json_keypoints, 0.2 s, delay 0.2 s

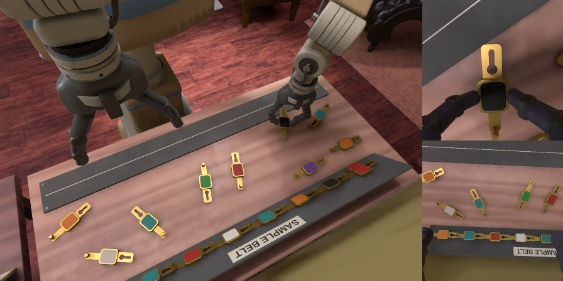R 399 -93 323, 0 0 -100, 0 100 0, 126, tips 0 -74 146, 0 74 147. L 348 306 51, 1 0 -100, 52 85 0, 27, tips 0 23 145, 0 -21 145. Base. Camera 624 -75 644, -45 23 -86, 44 90 1
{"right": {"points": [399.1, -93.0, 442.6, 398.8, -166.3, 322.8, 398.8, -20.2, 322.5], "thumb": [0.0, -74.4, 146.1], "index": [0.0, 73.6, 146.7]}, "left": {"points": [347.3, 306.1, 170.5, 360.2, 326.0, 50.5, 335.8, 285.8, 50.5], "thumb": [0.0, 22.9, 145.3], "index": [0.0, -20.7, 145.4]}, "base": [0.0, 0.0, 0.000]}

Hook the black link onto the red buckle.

{"right": {"points": [398.7, -92.7, 442.7, 398.7, -165.9, 322.8, 398.7, -19.8, 322.6]}, "left": {"points": [294.2, 341.1, 169.4, 310.0, 345.7, 49.4, 279.0, 336.3, 49.3], "thumb": [0.0, 0.3, 136.3], "index": [0.0, 11.0, 130.5]}, "base": [0.1, -0.1, 0.000]}
